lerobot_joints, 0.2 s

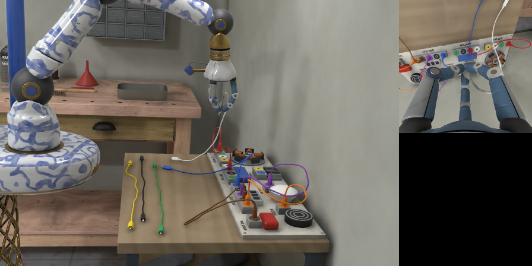R joints -21 28 -10 82 13 66 -59, 566 159 243, 5 14 -99, 40 91 15, 7, tips 0 -11 144, 9 4 144, -11 6 145. Torso joints 530. Base. Camera 665 -1264 562, -10 96 -27, 99 13 6
{"j1.pos": -20.8, "j2.pos": 28.5, "j3.pos": -9.8, "j4.pos": 82.0, "j5.pos": 13.2, "j6.pos": 65.6, "j7.pos": -59.1, "grip.pos": 5, "thumb_x.pos": 0.0, "thumb_y.pos": -10.6, "thumb_z.pos": 144.0, "index_x.pos": 9.4, "index_y.pos": 4.4, "index_z.pos": 144.3, "middle_x.pos": -11.4, "middle_y.pos": 5.7, "middle_z.pos": 145.1, "t1.pos": 529.6, "forward.pos": 0.0, "left.pos": 0.0, "turn_left.pos": 0.0}

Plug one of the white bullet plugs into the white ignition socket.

{"j1.pos": -22.3, "j2.pos": 28.3, "j3.pos": -9.5, "j4.pos": 85.2, "j5.pos": 18.0, "j6.pos": 57.3, "j7.pos": -55.0, "grip.pos": 6, "thumb_x.pos": 0.0, "thumb_y.pos": 4.9, "thumb_z.pos": 134.8, "index_x.pos": -13.8, "index_y.pos": -6.9, "index_z.pos": 127.9, "middle_x.pos": 13.1, "middle_y.pos": -7.4, "middle_z.pos": 127.7, "t1.pos": 529.5, "forward.pos": 0.0, "left.pos": 0.0, "turn_left.pos": 0.0}
